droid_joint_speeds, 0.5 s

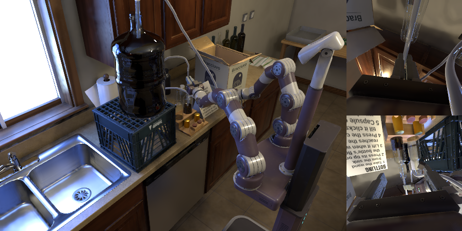R joints 20 1 22 128 -57 -52 25, 495 -187 1125, 85 40 -33, -42 91 0, 94. L joints -27 36 14 80 0 -51 0, 674 -120 1225, 88 -44 19, 45 89 0, 9. Torso joints 708. Base. Camera -273 1071 2012, 55 -61 -57, -74 -67 -1

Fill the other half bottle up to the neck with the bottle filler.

[0.00, 0.00, 0.00, 0.00, 0.00, 0.00, 0.00, 0.00, 0.00, 0.00, 0.00, 0.00, 0.00, 0.00, 0.00, 1.00, 0.000, 0.000, 0.000, 0.000]
